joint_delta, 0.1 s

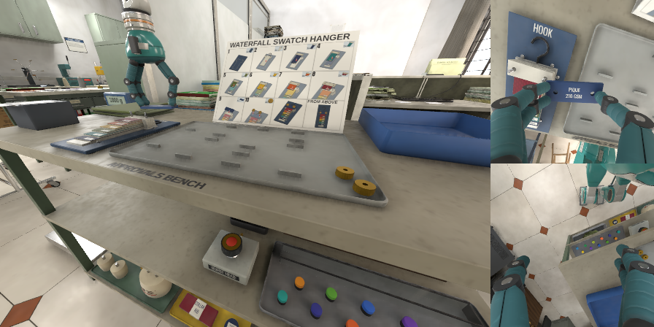R joints 116 94 -39 137 134 -107 -8, 286 -240 256, 0 -1 -100, 0 100 -1, 126, tips 0 -75 146, 12 74 147, -12 74 147. L joints 96 126 -84 106 -71 74 -53, 354 558 90, 0 -1 -100, 58 -82 1, 67, tips 0 43 146, 12 -41 147, -12 -41 147. Torso joints 367. Base. Camera 161 61 138, 66 60 -45, 67 -74 0

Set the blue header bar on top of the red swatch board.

R502499501499501498501500i500500500 L496531462438523492298485t500484498i500513498m500511499 T499 B500500500
